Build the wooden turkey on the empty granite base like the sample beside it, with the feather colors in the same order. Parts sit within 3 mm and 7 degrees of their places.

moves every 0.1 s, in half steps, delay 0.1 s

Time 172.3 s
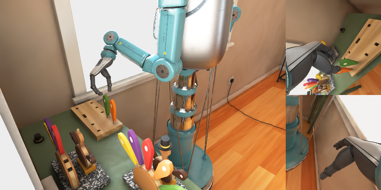C530 R573655560500600500400500505096t515488623i521606624m504606625e623541557 L455599439525591468577501563032t515476625i521430626m504430626e522571432

L500518500t500495500i500503500m500504500
L500536500500502500500t500493500i500506500m500506500
L500544500t500493500m500506500
L500542500t500494500i500506500m500506500
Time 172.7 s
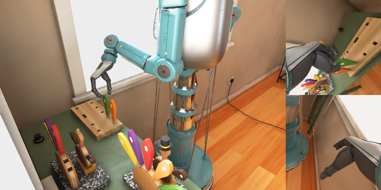C530 R573655560500600500400500505096t515488623i521606624m504606625e623541557 L455604439525591467578501563023t515472625i521434626m504434626e523571432

L500532500t500495500i500506500m500506500
L500520500t500495500i500506500m500506500
Lt500495500i500506500m500506500
L500502500t500494500i500506500m500506500
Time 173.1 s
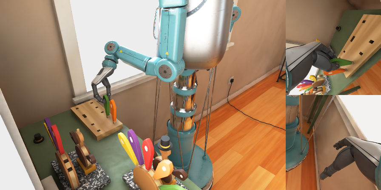C530 R573655560500600500400500505096t515488623i521606624m504606625e623541557 L455610439525591467578501563011t515466625i521440626m504441626e524571432

Lt500497499i500502499m500502499
Lt500492497i499504498m500502498
L500502500t501487495i499506497m500503497
Lt501486495i499508497
